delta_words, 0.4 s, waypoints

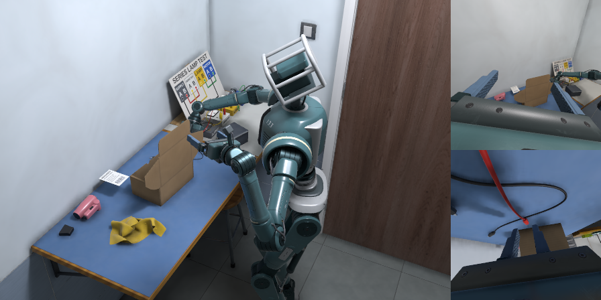R -203 1409 2016, -30 70 -65, 91 0 -42, 28. L -70 910 1360, -59 7 81, 79 25 55, 110. Base. Camera 1460, 0 58 82, 100 0 0

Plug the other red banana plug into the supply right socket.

R left 8 down 18 near 17 ccw 1 close 3 L right 0 B500500500
